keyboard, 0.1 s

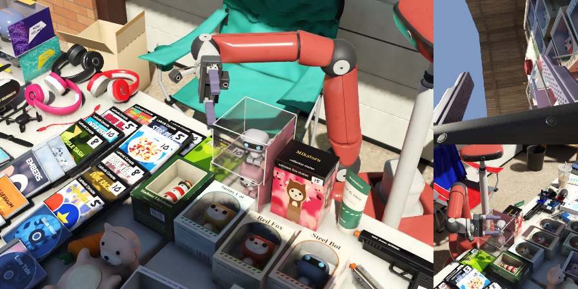R -6 742 1035, 9 8 -99, -9 99 7, 81. Camera 1756, 0 64 77, 100 0 0

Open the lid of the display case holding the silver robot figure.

> r2 w3 k3 l1 x1
